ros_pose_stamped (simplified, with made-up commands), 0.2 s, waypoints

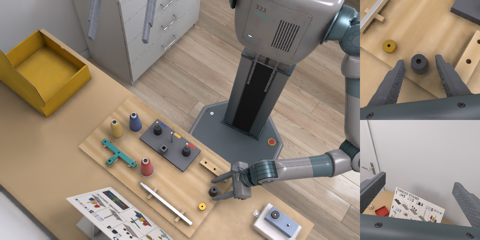R 518 -310 721, 89 36 -29, 33 -93 -13, 128. L 533 51 42, 28 -50 -82, -87 -50 0, 58. Camera 969 92 1403, -42 -20 -89, -48 88 2
right_pose: {position: {x: 0.5179, y: -0.3096, z: 0.7213}, orientation: {x: -0.798, y: -0.100, z: -0.575, w: 0.152}}
right_gripper: {position: 0.1280}
left_pose: {position: {x: 0.5333, y: 0.0511, z: 0.0421}, orientation: {x: 0.826, y: -0.479, z: 0.257, w: 0.151}}
left_gripper: {position: 0.0584}

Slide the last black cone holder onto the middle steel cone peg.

right_pose: {position: {x: 0.5178, y: -0.3094, z: 0.7214}, orientation: {x: -0.797, y: -0.100, z: -0.576, w: 0.152}}
left_pose: {position: {x: 0.5373, y: 0.0439, z: 0.0302}, orientation: {x: 0.826, y: -0.478, z: 0.258, w: 0.150}}
